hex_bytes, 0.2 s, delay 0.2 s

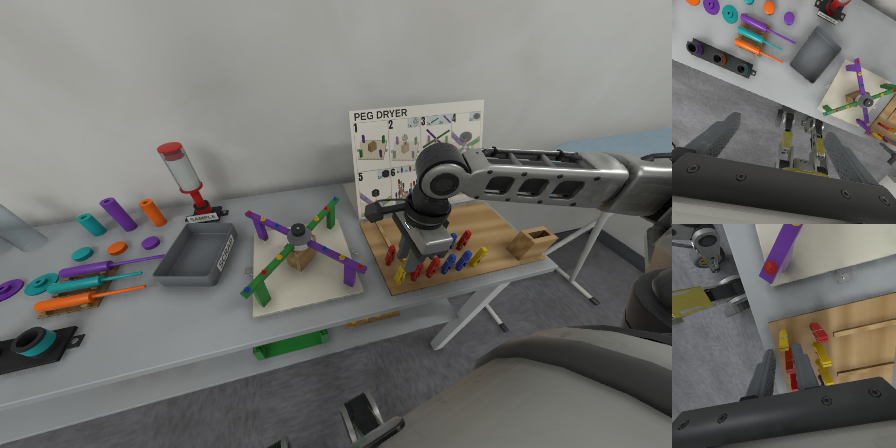R 145 376 272, 0 100 0, -23 0 97, 24. L -371 49 188, 0 100 0, 91 0 41, 110. Base. Head -24 45. Camera 474, 0 71 71, 100 0 0

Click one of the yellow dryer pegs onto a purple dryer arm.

8008038BE800800800C93800800800800800800000800800800800800
